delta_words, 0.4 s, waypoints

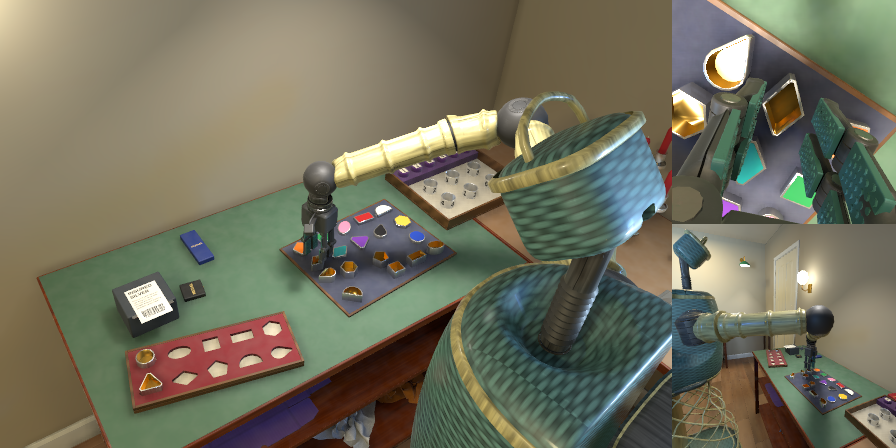R 1 1087 1180, 0 100 0, -81 0 59, 39. Camera 1156, 3 65 76, 100 -4 0

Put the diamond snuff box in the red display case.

R right 1 down 30
